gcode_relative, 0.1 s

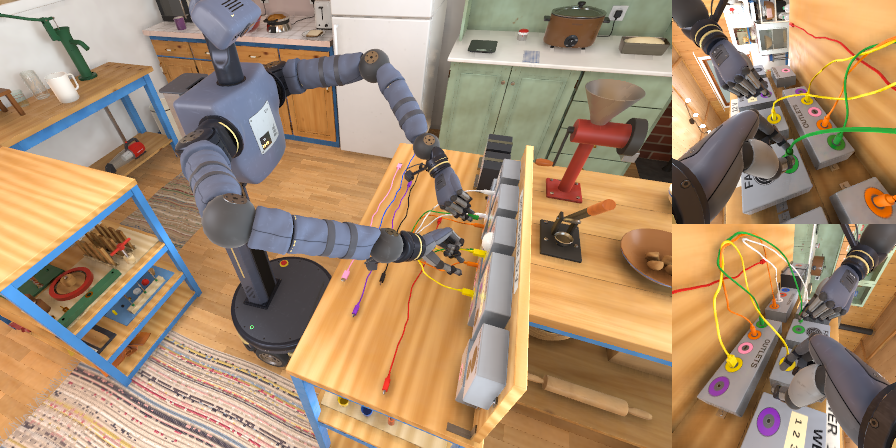R 708 -254 1034, 82 -8 -57, 10 99 0, 12, tips 15 28 124, 15 65 125, 6 44 74, -10 40 66, -21 39 60. L 728 -75 1035, 82 -8 -57, 10 99 0, 2, tips 14 -34 125, 16 -57 126, 7 -45 64, -10 -43 56, -22 -42 51. Base. Camera 621 -813 1691, -25 67 -70, 96 29 -7

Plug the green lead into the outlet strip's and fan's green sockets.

T1 G91 G1 X0.0 Y0.0 Z0.0 A0.0 B0.0 C0.0 S11.4
T2 G91 G1 X0.5 Y-0.6 Z-0.2 A0.0 B0.0 C0.0 S0.0
